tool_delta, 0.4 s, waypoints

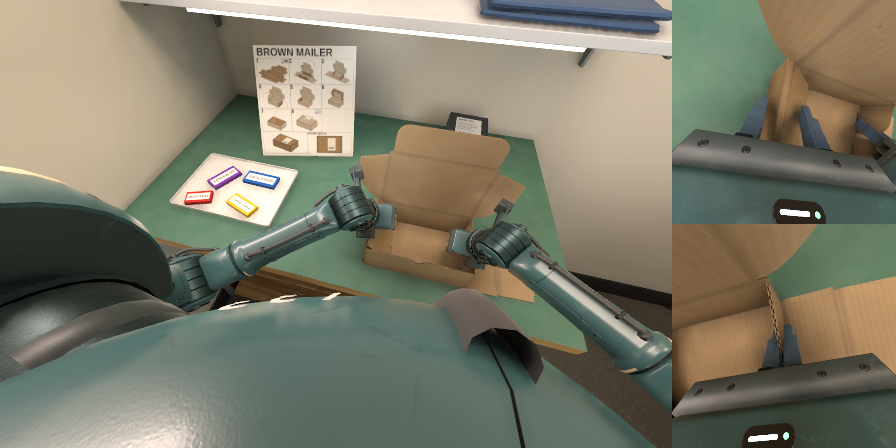R 306 550 341, 16 85 50, 96 -1 -29, 2. L 98 509 389, 35 80 48, 93 -25 -27, 44. Base. Head 24 53. Camera 569, 0 80 60, 100 0 0

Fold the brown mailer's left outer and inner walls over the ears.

R486496515501497499498 L490491516516497510486
